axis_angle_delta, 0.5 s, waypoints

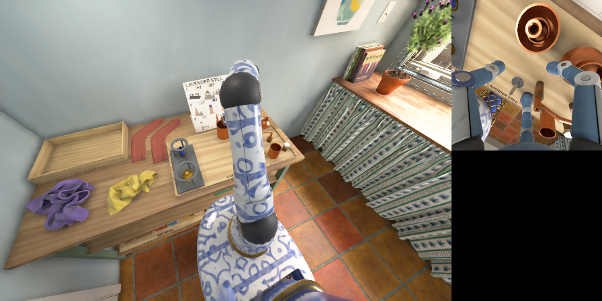R 532 -165 172, 3 24 -97, -6 -97 -25, 71, tips 0 -45 147, 37 21 146, -36 21 147. Base. Camera 8 120 713, 55 -25 -80, -42 -91 0

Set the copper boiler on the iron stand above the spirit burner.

position: 4.5 -11.4 -4.3; rotation: -1.00 0.07 -0.03 14.5; gripper: 7.2; thumb: 0.0 0.1 0.0; index: 0.2 0.1 0.0; middle: -0.2 0.1 0.0
